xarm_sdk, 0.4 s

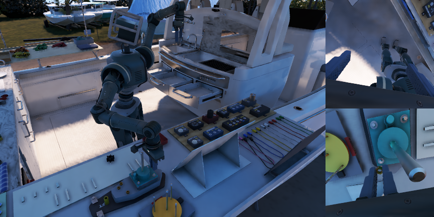R 427 -596 138, 1 0 -100, -81 59 -1, 12. L 312 276 536, 0 0 -100, 0 -100 0, 110. Base. Camera 689 -1257 865, -27 82 -51, 95 31 0
right.set_servo_cartesian([427.1, -596.4, 138.0, -179.7, 0.1, -126.3])
right.set_gripper_position(95)
left.set_servo_cartesian([311.9, 276.0, 535.6, 180.0, 0.0, 0.0])
left.set_gripper_position(850)
base.move(0.0, 0.0, 0.0)

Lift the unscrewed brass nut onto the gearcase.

right.set_servo_cartesian([387.5, -660.6, 149.7, -180.0, 0.1, -123.5])
right.set_gripper_position(65)
left.set_servo_cartesian([311.9, 275.9, 535.6, 180.0, 0.0, 0.0])
base.move(-0.2, -0.1, 0.0)
